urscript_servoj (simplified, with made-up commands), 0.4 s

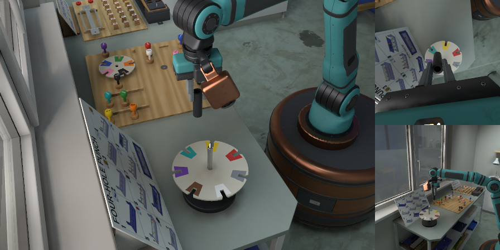R joints -19 15 71 0 93 -64, 771 244 300, 0 -1 -100, -99 12 0, 24. Camera 1050 970 956, -23 -68 -70, -94 35 -2
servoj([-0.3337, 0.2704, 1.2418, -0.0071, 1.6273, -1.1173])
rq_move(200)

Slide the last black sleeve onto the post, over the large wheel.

servoj([-0.4552, 0.3392, 1.1515, 0.0036, 1.6452, -1.1128])
rq_move(255)
